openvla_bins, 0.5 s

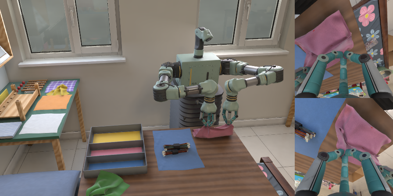R 365 158 1508, 3 92 39, 99 -8 11, 3, tips 0 -8 146, 7 7 146, -8 8 146. L 498 148 1521, 3 92 39, 99 -8 11, 2, tips 0 7 146, 6 -6 145, -8 -6 146. Base. Camera 973, -2 -88 -47

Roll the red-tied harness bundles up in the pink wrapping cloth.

128 126 127 128 128 128 0 128 128 128 128 128 128 128 128 128 128 127 128 129 127 127 0 128 128 128 128 128 128 128 128 128 128 128 128
